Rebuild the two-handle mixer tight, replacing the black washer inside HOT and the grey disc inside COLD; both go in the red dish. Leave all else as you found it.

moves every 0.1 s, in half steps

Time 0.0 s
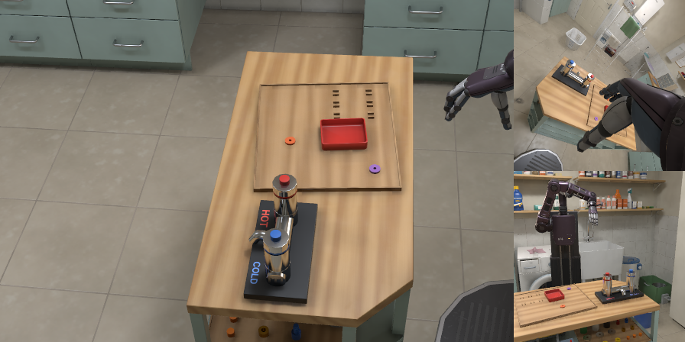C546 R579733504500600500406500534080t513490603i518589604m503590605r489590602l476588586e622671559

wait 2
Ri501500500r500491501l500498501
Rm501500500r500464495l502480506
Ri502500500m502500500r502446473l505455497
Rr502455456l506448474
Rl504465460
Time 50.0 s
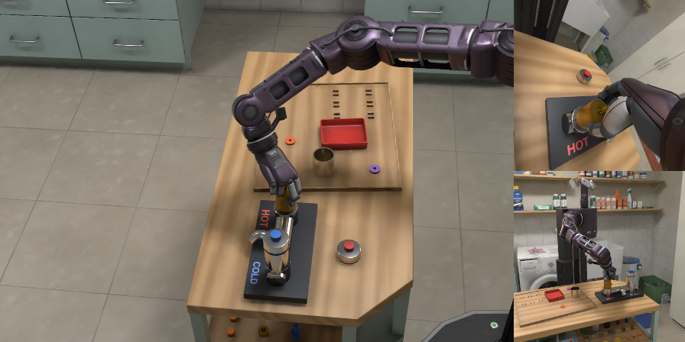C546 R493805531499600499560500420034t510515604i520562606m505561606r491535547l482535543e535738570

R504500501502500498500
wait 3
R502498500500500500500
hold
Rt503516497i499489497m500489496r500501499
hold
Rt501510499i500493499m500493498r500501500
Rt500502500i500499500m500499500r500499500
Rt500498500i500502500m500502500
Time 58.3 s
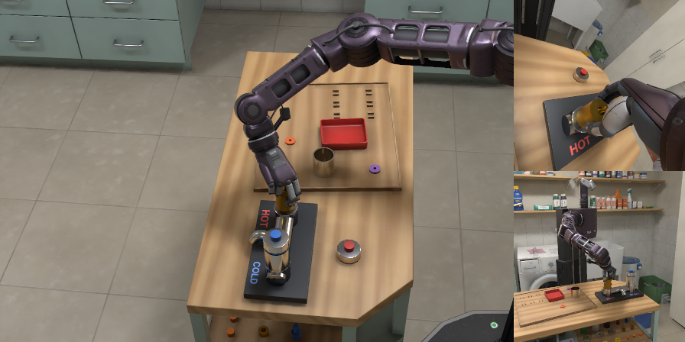C546 R493805531501600499557499418035t513515604i520562605m505562605r491535547l482535542e536738572

hold
R504500499502496502500
R504500499
hold
Rt500516497i499494499m500494498r500501500
Rt500506500i500498500m500498500
Rt500499500i500501500m500501500r500499500
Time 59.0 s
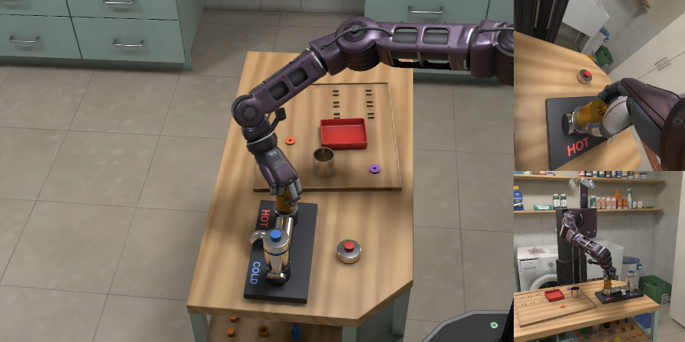C546 R494805531500600500560499420035t513514605i520562605m505562605r491536547l482535542e535738569

Rt500497500i500503500m500503500r500499500
Rt500496500i500505500m500505500
R502500500500500500500t500494500i500507500m500509500r500499502l500500502
Rt500496500m500507500r500499505l500499502
Rt500498500m500504500r500499504l501498505
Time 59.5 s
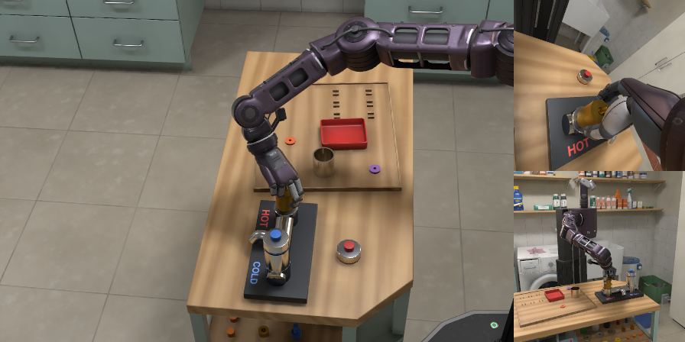C546 R494805531500600500560500420049t513508605i520569605m505570605r492534549l482535544e535738569

R502498500500506500500l500499503
R502498500502544500500t500501500r500501503
R502498500502588502500l500500501e536480580
R504498501500616502500r500501503l500500501
R504496501498622502500r500500502l500500501e551468586
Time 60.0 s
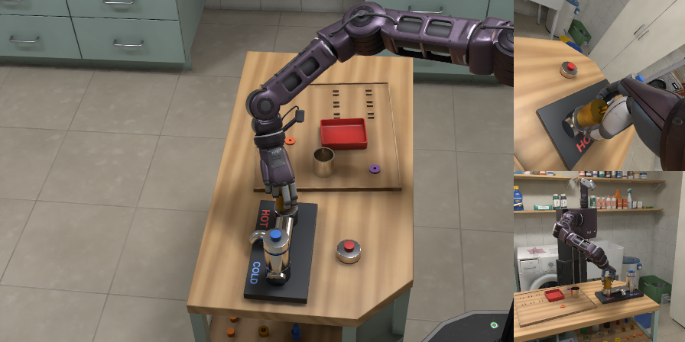C546 R493806531500600501516501401050t513508605i520570605m505571605r492535554l482533547e541735581

R504496499498602500500l500500501
R501498496498580500500l500500501
R501498496498562500500r500499501l500500501e510466517
R502500498500558500500
R504498499500556500500l501500501e502466504
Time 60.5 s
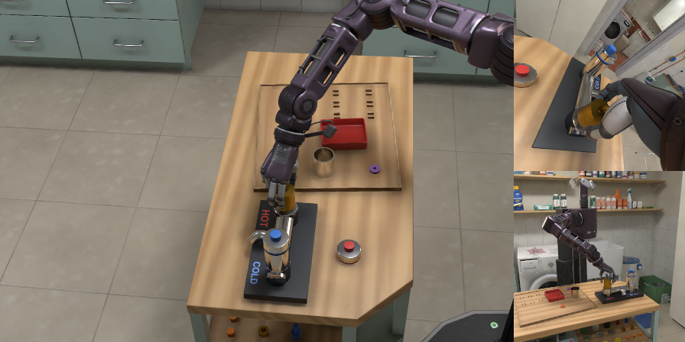C546 R493805531500600501449501414050t513508605i520570605m505571605r492534555l481533549e546727589

R504498498500554500500l501499501e507494511
R504498498500552500500l501500501
R502500500500552500500l500500501
R500498500500554500500
R500498498500572500500
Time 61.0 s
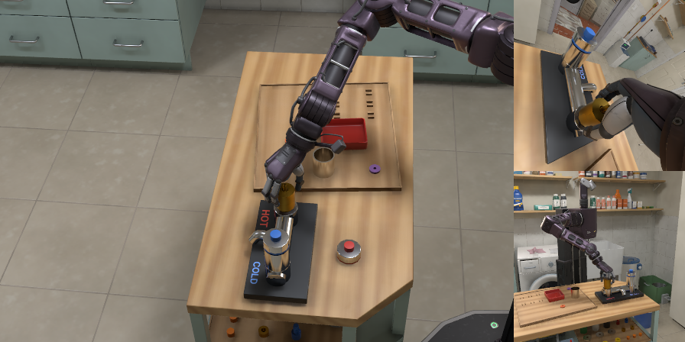C546 R494805531501600500417501445050t513508605i520570605m505571605r492533556l482533550e548728591

R498498498500596502500
R498500498500616502500
R500498498500624502500
R502500498500624500500e445504418
R503502496502624500500e434460391
